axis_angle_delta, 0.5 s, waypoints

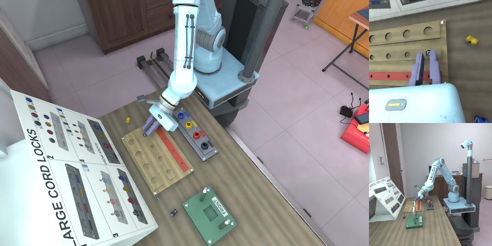R 551 287 36, 78 9 -62, 10 -99 -1, 13. Base. Camera 682 671 695, -32 -43 -85, -83 55 4

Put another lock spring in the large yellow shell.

position: 0.9 0.2 -0.7; rotation: -0.14 0.10 0.98 0.4
